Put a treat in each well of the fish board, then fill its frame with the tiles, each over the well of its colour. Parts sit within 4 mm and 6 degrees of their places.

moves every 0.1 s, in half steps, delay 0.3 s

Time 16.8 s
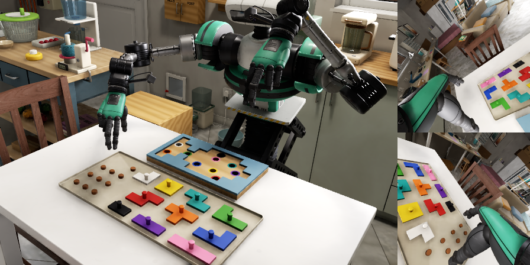C527 R444643521500600499485499401096t515488623i523606624m506606625r490540566l478539560e445609630 L543584475499600499555501584096t515512623i523394624m506394625r490460566l478461560e619593504

R502502501t500501500i500497501m500499500 L513500506t500499500i500503501m500501500e519496503
R502504501t500506501i500490501m500493500 L527502513500504500500t500494501i500510501m500507500e541494507
R502506501t500512501i500486501m500488500 L549506524499514502500t500488501i500514501m500512500e563506512
R502508501t500514501i501488500m500488500 L567510533495524504500t500486501i501512500m500512500e584520521
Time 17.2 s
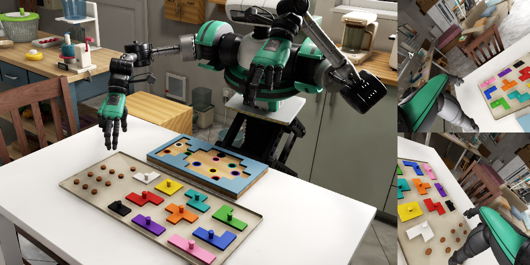C527 R444643521500600499484499401096t515488623i523605625m506606625r490540566l478539560e445609630 L543585475499600499555501584096t515512623i523395625m506394625r490460566l478461560e620593504

R502516501t500511500i501489500m500488500 L576518537495532504500t500488500i501511500m500512500
R502518501t500510500i500489500m500488500 L577522535497538505500t500489500i500511500m500512500
R500524500t500512500i500489500m500488500 L573526535497540505500t500488500i500511500m500512500
R499528502t500513500i500489500m500488500 L571530534496540507500t500488500i500511500m500512500
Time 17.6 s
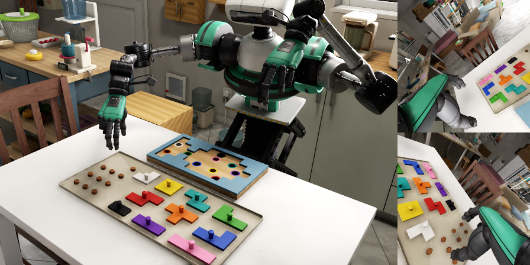C527 R444645521500600499484499401075t515502624i524590626m506593625r490540566l478539560e445609630 L553586480498600497564504577075t515498625i524410626m506407625r490460566l478461560e631595507

R499534502t500511500i500488500m500488500 L571534534496538507500t500489500i500512500m500512500
R502536501t500510500i500494500m500488500 L573536535497538508500t500490500i500506500m500512500
R502540501t500509500i500494500m500495500 L570538535498540506500t500491500i500506500m500505500
R502538501t500503500m500496500 L567540533497540508500t500497500m500504500e578444626
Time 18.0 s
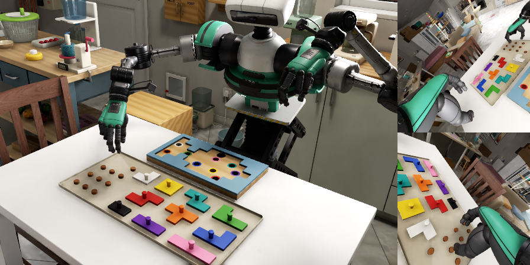C527 R444650521500600499484499401045t515516624i524575626m506577625r490540566l478539560e445611630 L568592486493600494582509556045t515484624i524425626m506423625r490460566l478461560e652599517

R499540502t500503500 L564544529497538508500i500501500m500501500e553460610
R500540500t500505499i499497499m500496499l501500499 L565548525499538509500t500495499i499503499m500504499r500500499l501500499e538478593
R500536500t500502500i500500499m500499500l501500500 L562552526499538509500t500498500i500501500m500501500r500501500l501500500
R500532500i500501500 L558554525501538510500t500496499i500502499m500502499r500500499
